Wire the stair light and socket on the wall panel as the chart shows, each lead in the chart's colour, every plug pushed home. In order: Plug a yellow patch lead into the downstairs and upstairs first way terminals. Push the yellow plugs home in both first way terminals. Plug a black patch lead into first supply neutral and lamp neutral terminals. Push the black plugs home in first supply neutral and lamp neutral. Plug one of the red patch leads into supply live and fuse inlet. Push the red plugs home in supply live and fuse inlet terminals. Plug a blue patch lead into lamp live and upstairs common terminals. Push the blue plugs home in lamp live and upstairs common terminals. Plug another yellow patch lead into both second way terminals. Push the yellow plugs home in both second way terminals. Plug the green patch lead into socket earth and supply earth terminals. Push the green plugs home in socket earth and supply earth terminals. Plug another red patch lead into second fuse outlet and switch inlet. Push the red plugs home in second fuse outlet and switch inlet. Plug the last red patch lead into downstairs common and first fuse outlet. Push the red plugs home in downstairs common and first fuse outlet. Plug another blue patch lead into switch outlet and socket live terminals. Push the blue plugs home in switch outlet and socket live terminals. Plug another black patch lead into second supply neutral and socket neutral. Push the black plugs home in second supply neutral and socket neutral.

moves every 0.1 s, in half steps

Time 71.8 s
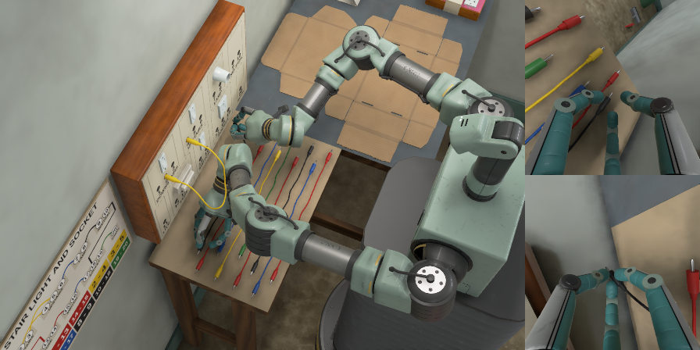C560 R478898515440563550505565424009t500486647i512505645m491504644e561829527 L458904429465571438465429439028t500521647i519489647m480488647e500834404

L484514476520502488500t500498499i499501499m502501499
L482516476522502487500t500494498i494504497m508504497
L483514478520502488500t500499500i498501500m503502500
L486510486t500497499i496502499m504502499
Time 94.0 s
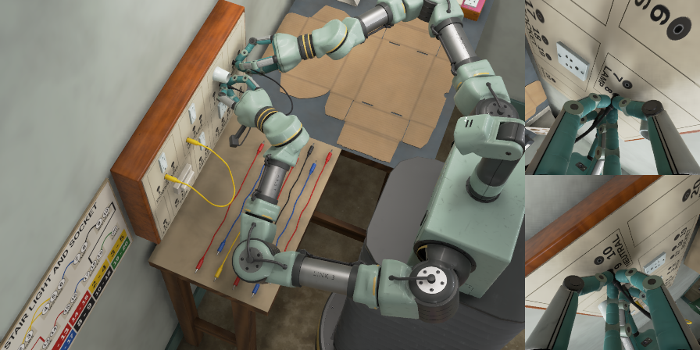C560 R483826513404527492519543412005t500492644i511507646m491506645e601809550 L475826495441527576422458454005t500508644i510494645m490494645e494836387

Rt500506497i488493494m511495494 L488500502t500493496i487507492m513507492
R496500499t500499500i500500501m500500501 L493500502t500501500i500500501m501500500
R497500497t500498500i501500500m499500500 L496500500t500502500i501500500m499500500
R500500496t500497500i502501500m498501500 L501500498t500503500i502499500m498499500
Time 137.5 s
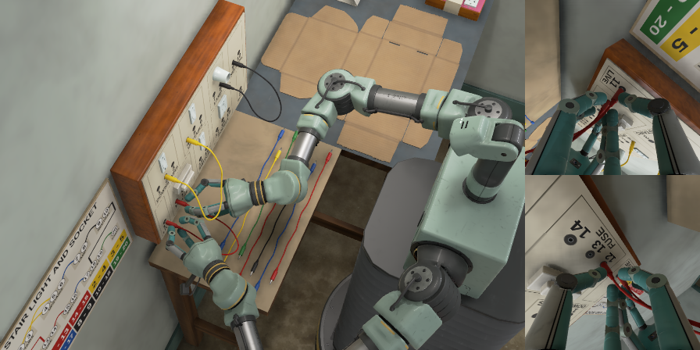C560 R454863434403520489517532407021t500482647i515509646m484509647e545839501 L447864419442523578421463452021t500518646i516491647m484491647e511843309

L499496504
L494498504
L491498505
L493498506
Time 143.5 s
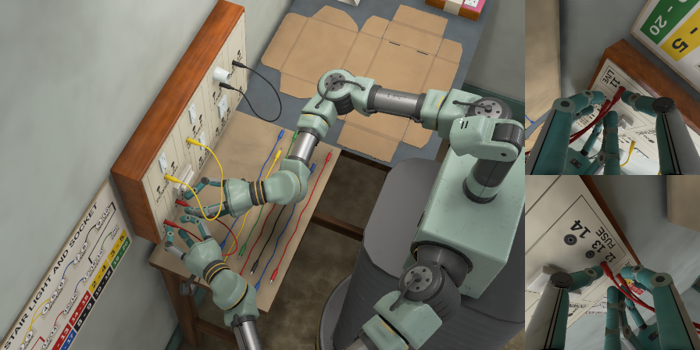C560 R454863434403520489517532407032t500475647i521512646m480512646e545839501 L447864419442523578421463452031t500524646i520488646m480489646e511843309

hold
R504498500 L504496501m497498500
Rm498502501 L504496500m497497501
R507496503m498503501 L506494496m497497501
R510494506 L506492491
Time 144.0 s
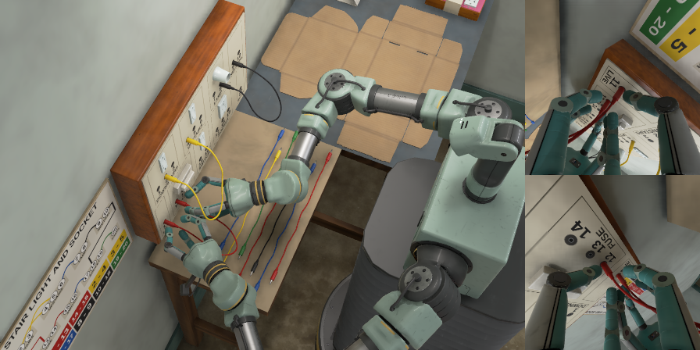C560 R454863434403520489517532407036t500474647i522513646m477512647e545839501 L447863418442523578421463452035t500526646i522487646m478487646e511843309

R519490512m499503500 L507488483m497497501
R528484515m500501500 L510484474m499499500
R539480515501502498500m501499500 L521478468499498497500m501501500
R548476515501504496500 L531474465496498494500
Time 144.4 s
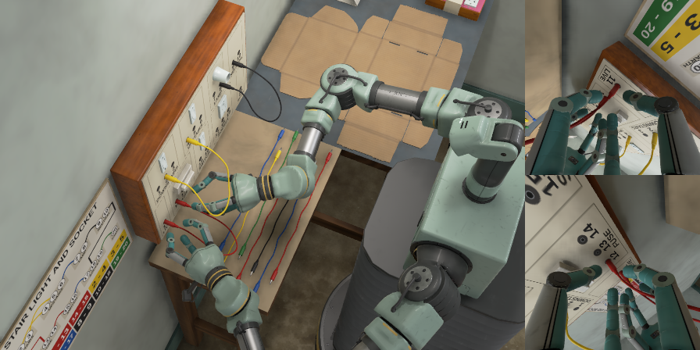C560 R459861436403520489517532407037t500474647i522513646m477514647e547839505 L449861413442524577421463452036t500526646i522487646m477486647e513840305

R554484517504510491500 L537474465492494488500
R554492526504516484500e506492513 L541476467486492482500
R550506537504522478500 L542484469480488475500
R546514548506524474500 L540490470475486471500
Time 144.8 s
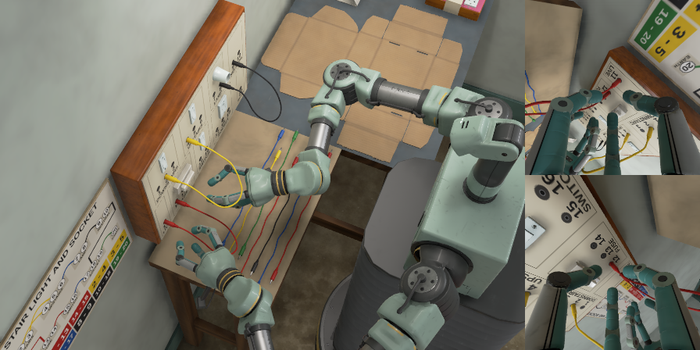C560 R468861442405530500511533406036t500474647i522513646m478513647e548838508 L456858407441538571419469450035t500526646i522487646m477487647e516831299

R543524554507528472500 L542494469471484469500
R543526554507528472500 L545494468470484471500
R544526552507528472500 L549494463468484472500
R544526552507528472500e501508498 L550496460468482472500
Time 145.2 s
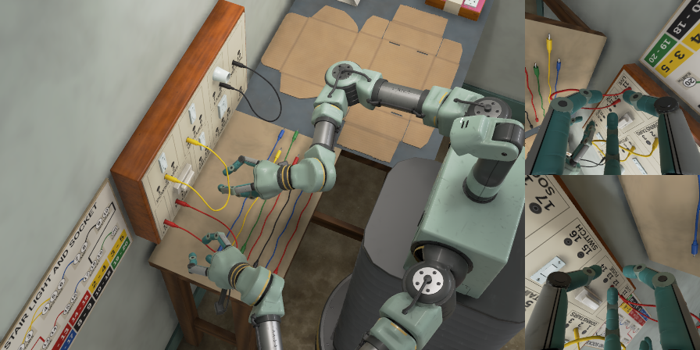C560 R476866452413546517501536407036t500474647i522513646m478513647e549841509 L464858400443561556420474447035t500526646i522487646m478487647e515824299

R542526551507530472500 L550496460467482474500
R542528553507530472500 L550496460467482474500
R542528553505528470500 L551498462465482473500
R542528553505528470500 L551502462465482473500
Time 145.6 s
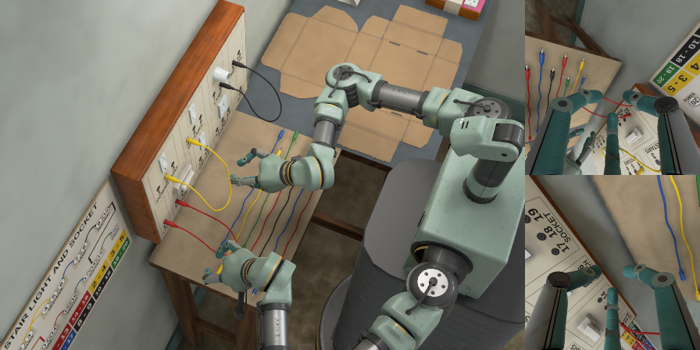C560 R484872462427560533491540409036t500474647i522513646m478513647e550842508 L473859391450579535422476443035t500526646i522487646m478487647e513819301

R542526553507528472500 L551506464465482475500
R542528553507530472500e495478502 L550510466465484475500e471462536
R540528552507530471500e488450504 L549518468464484477500
R539528554507530471500e487440506 L548526471464484477500
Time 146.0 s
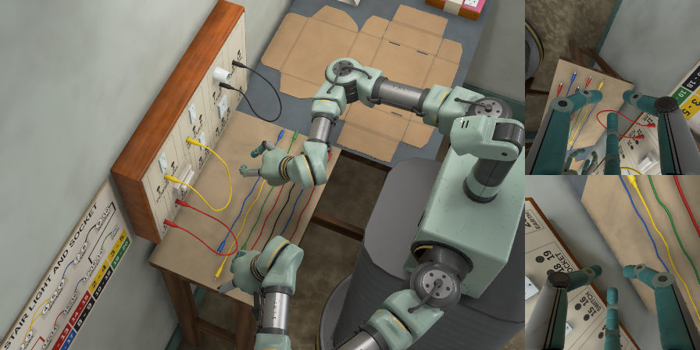C560 R491878472446569548483546413036t500474647i522513646m478513647e549838509 L482862384460591512424474441035t500526646i522487646m478487647e508812306

R539528554507528471500e488440504 L547544480462482481500
R541530555505528472500e490442503 L543556489461482485500
R541530555505528472500e493454502 L536574501461480491500
R540530557505528472500e499474504 L527586513462478498500
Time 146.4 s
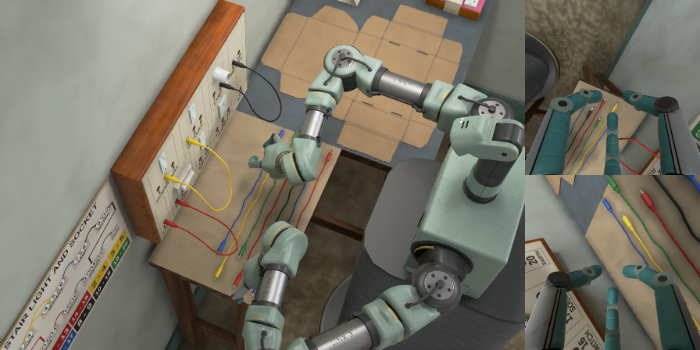C560 R498885482468575558476553419036t500474647i522513646m478513647e547827510 L489873381468594486428466439035t500526646i522487646m478487647e500809319

R538530556505528470500e498490499 L514596525464474505500
R536530555505528470500e500498500 L499598534466474510500
R534532556507528472500e499504497 L478592541467472513500
R532532556507528472500e501512498 L458580546469472514500
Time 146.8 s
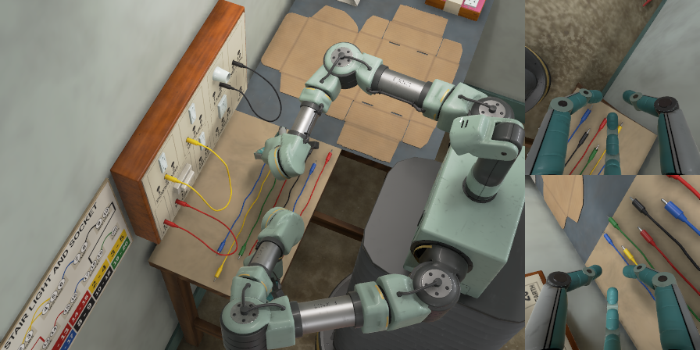C560 R505891493493576565473561425036t500474647i522513646m478513647e547825511 L487891387468586460442449437035t500526646i522487646m478487647e490814344

R529532559507528472500 L438562549469470514500
R526534560507528472500 L423546549471468512500
R520536564506526474500 L410530548475468514500
R515538566505524476500 L404520546481470516500
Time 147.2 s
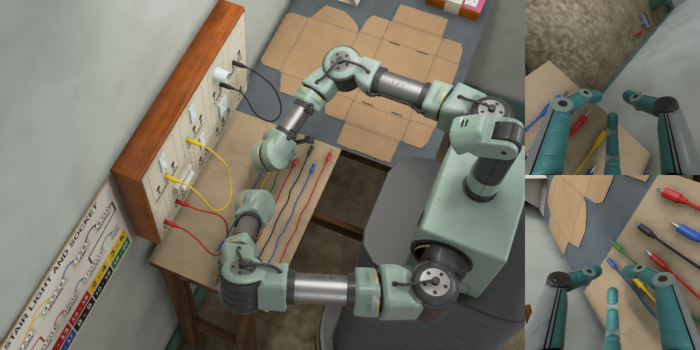C560 R510898504517573567472568433036t500474647i522513646m478513647e547828510 L473899395472574439459433438035t500526646i522487646m478487647e489820367

R510534562504520480500 L414512539489478517500
R507528552503514486500 L430506531496484516500e510538551
R504516534 L456502519499492513500
R503508519501502498500 L477498508
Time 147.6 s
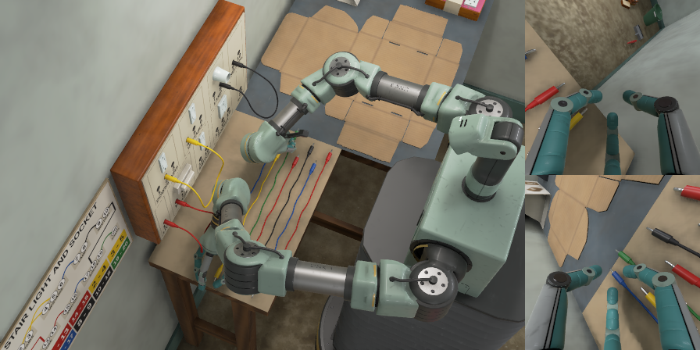C560 R511903513529570566472572436036t500474647i522513646m478513647e548834510 L461901400472569433471428437035t500526646i522487646m478487647e490825379

L492496503502500505500
L500496500
hold
hold
hold
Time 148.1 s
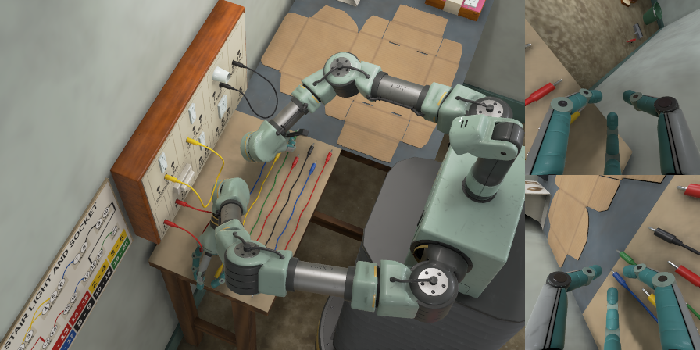C560 R511903514528570566472572436036t500474647i522513646m478513647e549834510 L460901400471569434472428436035t500526646i522487646m478487647e490825379

hold
hold
R501496498 L503496499
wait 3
R502502501497500501500t500504500i497498501m504497500
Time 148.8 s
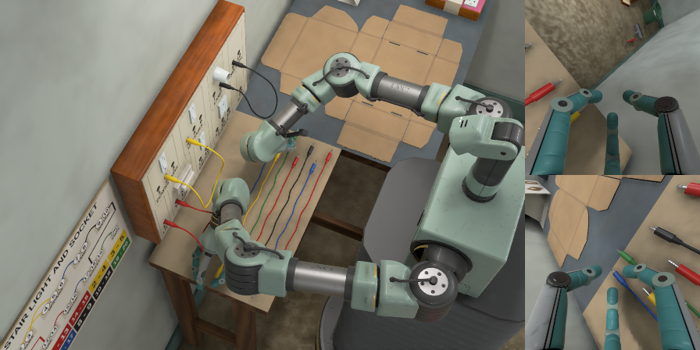C560 R510903514528570566472572436036t500474647i522513646m478513647e548834510 L460901400471569434472428436035t500526646i522487646m478487647e490825379

R500508504492500503500t500505500m505497500
R498514510484502507500t500505500i496497500m505497500
R497518514479502511500t500501500i498499499m502499499
R497520514477502510500t500507497i491495496m509495496
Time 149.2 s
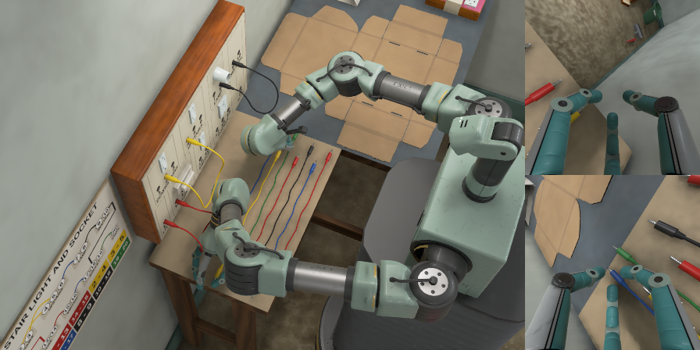C560 R509906515526577558469564430026t500479647i518511646m483510646e551837513 L460901400471569434472428436035t500526646i522487646m478487647e490825379

R497518514479500509500t500503500i497498500m501499500e528536522
R497512507492500503500t500505498i494496497m506497497
R497506503504500500500t500509496i489494494m511494494
R494504498517500494500t500499501i502501501m498501501
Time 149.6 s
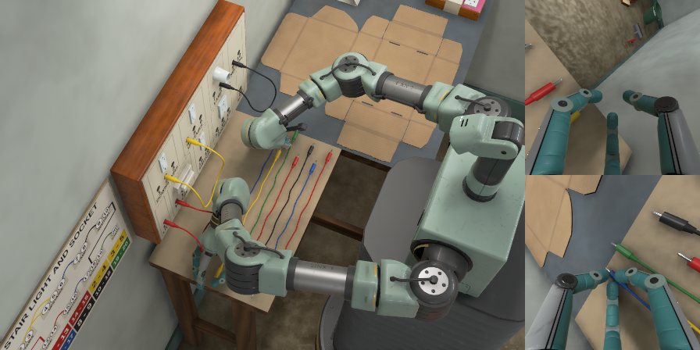C560 R508909517525580555468560427008t500488643i511505643m490505643e554841516 L460901400471569434472428436035t500526646i522487646m478487647e490825379

R496506494523500490500
R498506495523500490500t500494503i507505504m493505504
R500502496518500492500i503503502
R503502497510500495500i503504502
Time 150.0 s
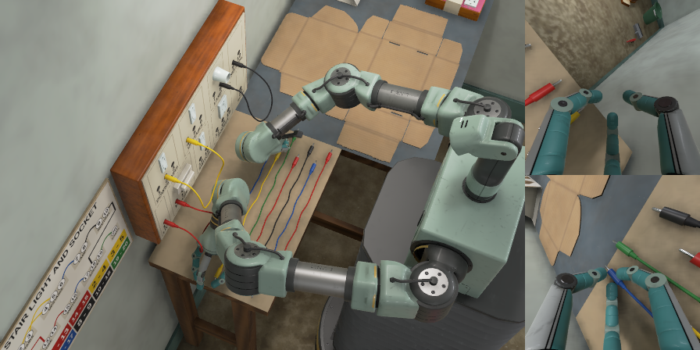C560 R507910516529570565471571436017t500482646i515507645m487507645e550842508 L460901400471570434472428436035t500526646i522487646m478487647e490825379

Rm496504502
Ri503505502m495505502
Ri503505503m495505503
Ri504506503m495506503
Rt500505500i491497499m508497499
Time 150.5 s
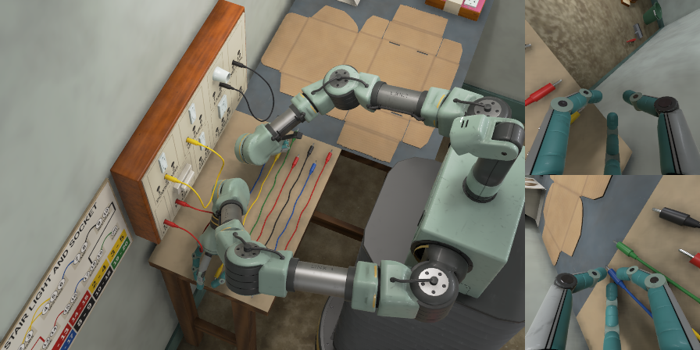C560 R507910516530569566472572437018t500482646i514507646m486507646e549843507 L460901400471569434472428436035t500526646i522487646m478487647e490825379

Ri485493491m515493491
hold
Ri490498494m511497494
Ri491501496m509501496 L503496499
